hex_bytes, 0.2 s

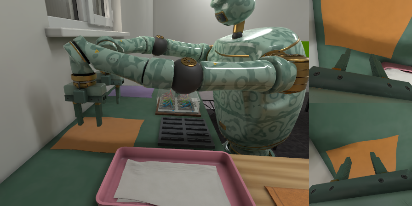R -181 256 715, 0 100 1, 100 0 -10, 50. L -202 254 514, -1 100 0, 100 1 -10, 50. Base. Camera 346, 0 35 94, 100 -1 0

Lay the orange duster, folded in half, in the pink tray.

7F77FB83F8008008008AE7F980583F8008008008AA800800800
